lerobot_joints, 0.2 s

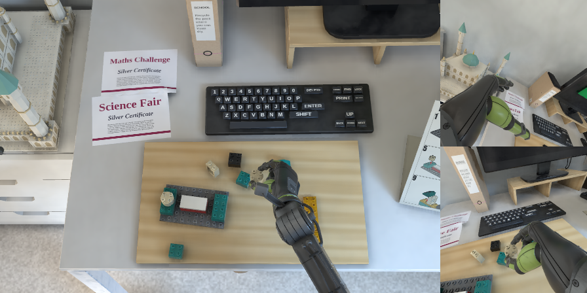R joints 7 38 -23 109 18 -46 82, 510 -201 94, 34 59 -73, 87 -50 -1, 15, tips 15 25 124, 16 67 125, 6 45 63, -10 41 56, -22 41 52. L joints 11 53 19 115 76 -61 67, 498 327 391, 40 -83 -39, -89 -45 6, 96, tips 15 12 123, 21 -106 124, 4 -106 125, -13 -107 122, -28 -104 102. Torso joints 428. Base. Camera 5 -183 1395, 41 5 -91, 2 -100 -5
{"right_j1.pos": 6.6, "right_j2.pos": 38.3, "right_j3.pos": -23.2, "right_j4.pos": 109.1, "right_j5.pos": 18.3, "right_j6.pos": -46.1, "right_j7.pos": 81.9, "right_grip.pos": 16, "right_thumb_x.pos": 15.1, "right_thumb_y.pos": 25.4, "right_thumb_z.pos": 124.2, "right_index_x.pos": 16.1, "right_index_y.pos": 66.8, "right_index_z.pos": 125.0, "right_middle_x.pos": 6.3, "right_middle_y.pos": 45.0, "right_middle_z.pos": 62.7, "right_ring_x.pos": -10.2, "right_ring_y.pos": 41.5, "right_ring_z.pos": 56.4, "right_little_x.pos": -21.6, "right_little_y.pos": 40.7, "right_little_z.pos": 51.7, "left_j1.pos": 10.9, "left_j2.pos": 53.1, "left_j3.pos": 19.0, "left_j4.pos": 114.9, "left_j5.pos": 76.3, "left_j6.pos": -61.1, "left_j7.pos": 67.4, "left_grip.pos": 100, "left_thumb_x.pos": 15.0, "left_thumb_y.pos": 12.0, "left_thumb_z.pos": 123.1, "left_index_x.pos": 21.1, "left_index_y.pos": -105.6, "left_index_z.pos": 124.2, "left_middle_x.pos": 4.0, "left_middle_y.pos": -106.2, "left_middle_z.pos": 125.3, "left_ring_x.pos": -12.6, "left_ring_y.pos": -106.9, "left_ring_z.pos": 121.5, "left_little_x.pos": -28.1, "left_little_y.pos": -104.4, "left_little_z.pos": 102.2, "t1.pos": 428.3, "forward.pos": 0.0, "left.pos": 0.0, "turn_left.pos": 0.0}

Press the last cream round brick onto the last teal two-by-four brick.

{"right_j1.pos": 3.4, "right_j2.pos": 35.3, "right_j3.pos": -25.0, "right_j4.pos": 114.5, "right_j5.pos": 14.2, "right_j6.pos": -48.3, "right_j7.pos": 82.1, "right_grip.pos": 0, "right_thumb_x.pos": 16.1, "right_thumb_y.pos": 38.2, "right_thumb_z.pos": 121.3, "right_index_x.pos": 17.5, "right_index_y.pos": 54.2, "right_index_z.pos": 121.5, "right_middle_x.pos": 6.3, "right_middle_y.pos": 45.0, "right_middle_z.pos": 62.6, "right_ring_x.pos": -10.1, "right_ring_y.pos": 43.4, "right_ring_z.pos": 55.5, "right_little_x.pos": -21.5, "right_little_y.pos": 41.6, "right_little_z.pos": 50.7, "left_j1.pos": 10.9, "left_j2.pos": 53.1, "left_j3.pos": 19.0, "left_j4.pos": 114.9, "left_j5.pos": 76.3, "left_j6.pos": -61.1, "left_j7.pos": 67.4, "left_grip.pos": 100, "left_thumb_x.pos": 15.0, "left_thumb_y.pos": 12.0, "left_thumb_z.pos": 123.1, "left_index_x.pos": 21.1, "left_index_y.pos": -105.6, "left_index_z.pos": 124.2, "left_middle_x.pos": 4.0, "left_middle_y.pos": -106.2, "left_middle_z.pos": 125.3, "left_ring_x.pos": -12.6, "left_ring_y.pos": -106.9, "left_ring_z.pos": 121.5, "left_little_x.pos": -28.2, "left_little_y.pos": -104.4, "left_little_z.pos": 102.2, "t1.pos": 428.3, "forward.pos": 0.1, "left.pos": 0.0, "turn_left.pos": 0.0}
